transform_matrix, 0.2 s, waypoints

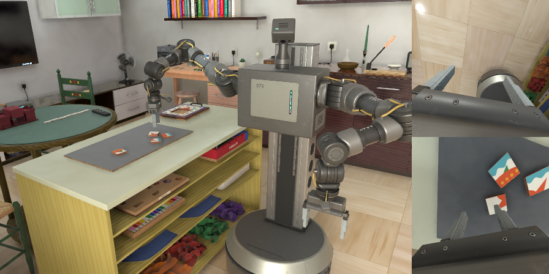R 164 -656 804, -1 -1 -100, 88 48 -1, 61. L 480 344 685, 0 0 -100, 0 -100 0, 110. Base. Camera 1494 593 1375, -77 -54 -34, -56 83 -3
right matrix: -0.481 0.876 -0.009 0.164 0.876 0.481 -0.005 -0.656 -0.001 -0.010 -1.000 0.804; gripper: 0.061
left matrix: 1.000 0.000 -0.001 0.480 0.000 -1.000 0.000 0.344 -0.001 0.000 -1.000 0.685; gripper: 0.110
base: 0.000 0.000 0.000

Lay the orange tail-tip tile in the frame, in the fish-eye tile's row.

right matrix: -0.487 0.874 -0.005 0.199 0.874 0.487 -0.003 -0.644 0.000 -0.006 -1.000 0.794
left matrix: 1.000 0.000 -0.001 0.480 0.000 -1.000 0.000 0.344 -0.001 0.000 -1.000 0.686
base: 0.000 0.000 -0.001
